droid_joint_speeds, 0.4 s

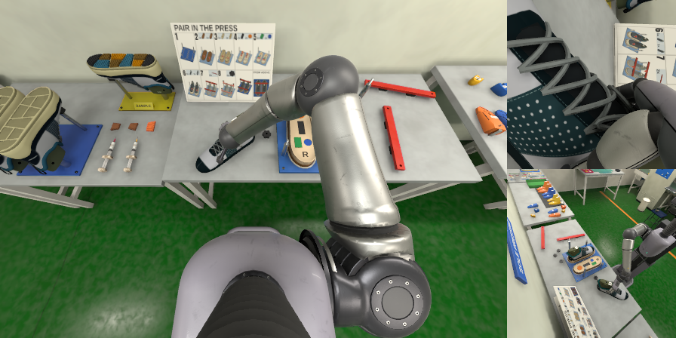R joints 112 -5 39 97 -133 -42 87, 511 84 860, 26 -31 -92, 77 64 1, 81, tips 13 -9 103, 17 87 105, 4 87 105, -11 88 102. Torso joints 793. Base. Head 0 66. Camera 111 0 1442, 41 0 -91, 0 -100 0

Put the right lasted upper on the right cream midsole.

[0.00, 0.00, 0.00, 0.00, 0.00, 0.00, 0.00, 0.28, 0.001, 0.076, 0.002, 0.000, -0.045, 0.005, 0.000, -0.028, 0.001, 0.000, -0.024, 0.000, 0.000, 0.000, 0.000, 0.000, 0.00, 0.00]
